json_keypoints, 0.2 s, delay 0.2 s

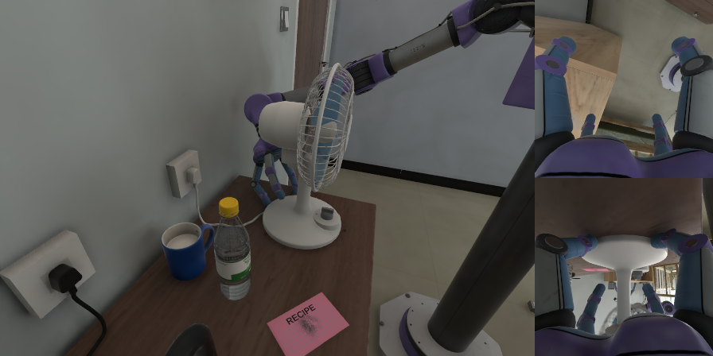R 515 -503 874, 21 68 -71, -53 68 50, 124, tips 0 -72 179, 73 -1 178, 0 72 179, -72 0 179. L 736 258 892, 0 0 -100, 0 -100 0, 195, tips 0 110 179, 110 0 179, 0 -110 179, -110 0 179. Camera 984 -119 1287, -60 -61 -52, -71 70 1
{"right": {"points": [489.9, -584.5, 958.7, 553.1, -552.6, 838.0, 476.3, -454.0, 909.9], "thumb": [0.0, -72.1, 178.7], "index": [73.4, -0.8, 178.3], "middle": [0.1, 71.7, 178.6], "ring": [-71.7, 0.0, 178.6]}, "left": {"points": [735.9, 258.1, 1012.4, 736.0, 150.5, 892.3, 736.1, 365.9, 892.5], "thumb": [0.0, 109.8, 178.8], "index": [109.9, 0.0, 178.8], "middle": [0.0, -109.9, 178.8], "ring": [-109.9, 0.0, 178.8]}}

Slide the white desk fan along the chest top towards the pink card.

{"right": {"points": [495.3, -567.8, 958.7, 557.3, -533.9, 839.4, 483.2, -438.9, 909.0], "thumb": [0.0, -69.5, 178.5], "index": [69.3, 0.0, 178.9], "middle": [0.1, 66.7, 178.6], "ring": [-66.7, 0.0, 178.6]}, "left": {"points": [736.0, 257.2, 1012.6, 736.1, 149.6, 892.5, 736.2, 365.0, 892.7]}}
